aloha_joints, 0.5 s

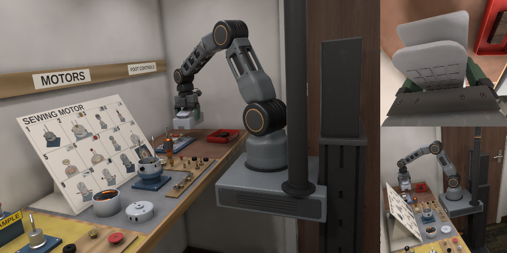R joints 27 20 100 0 59 62, 461 -206 971, 1 -1 -100, -100 -2 0, 83. Torso joints 452. Base. Camera -158 949 1230, 46 -86 -23, -89 -45 -10
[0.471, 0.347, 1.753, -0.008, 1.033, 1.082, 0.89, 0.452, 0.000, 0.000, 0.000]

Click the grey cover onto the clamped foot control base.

[0.251, 0.324, 1.808, -0.005, 1.002, 1.300, 0.78, 0.452, 0.000, 0.000, 0.000]
